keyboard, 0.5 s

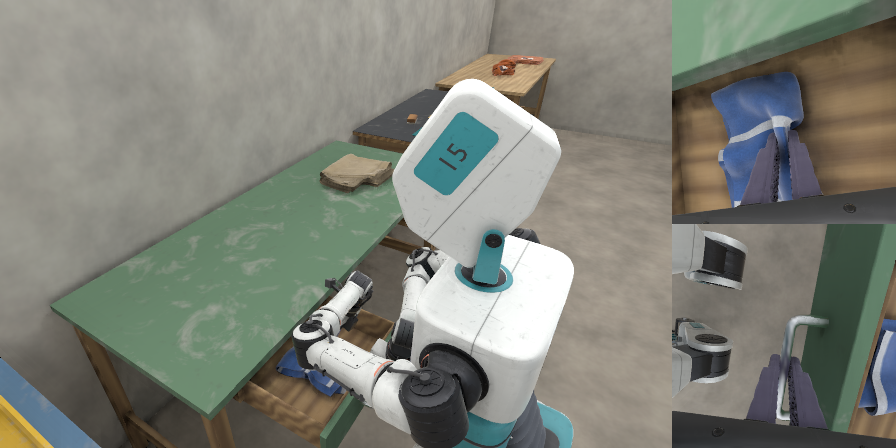R 107 975 710, -17 98 12, -83 -21 52, 12. L -59 971 856, -41 91 -8, 53 31 79, 12. Base. Camera 1681, -1 52 85, 100 2 0

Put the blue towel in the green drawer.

R> x11 L> d8 f2 w12 i3 e1 l2 z58
